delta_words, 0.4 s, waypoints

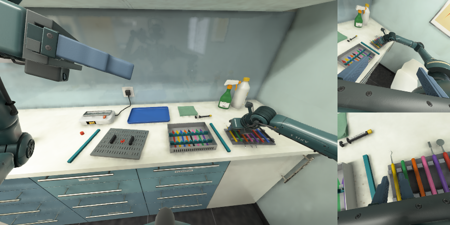R 351 413 463, 0 81 58, 100 0 -1, 24. L -80 50 206, 88 41 23, 36 -27 -90, 110. Base. Head -1 34. Camera 468, 0 55 83, 100 0 0

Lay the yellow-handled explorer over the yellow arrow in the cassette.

R down 6 tipaway 0 close 8 L right 0 B500500500 E501499
